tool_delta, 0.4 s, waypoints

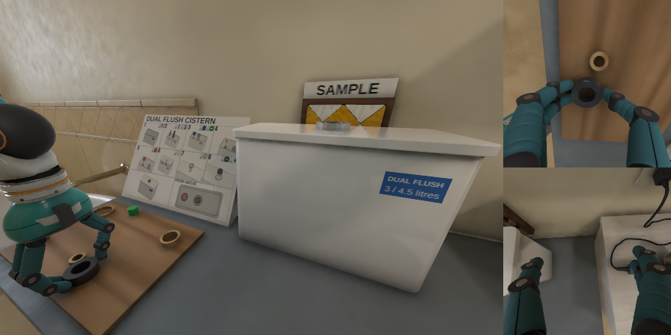R 448 -35 159, 30 81 50, 90 -7 -43, 126, tips 0 -75 145, 12 74 147, -12 74 146. L -302 266 220, 1 100 1, 35 -2 94, 41, tips 0 30 146, 12 -28 147, -12 -29 147. Base. Head 23 20. Camera 1075, 0 34 94, 100 0 0

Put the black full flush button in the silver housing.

R500500500t500501500i500500500m500501500 L500500500500500500480t500472489i500521493m500522493 B500500500
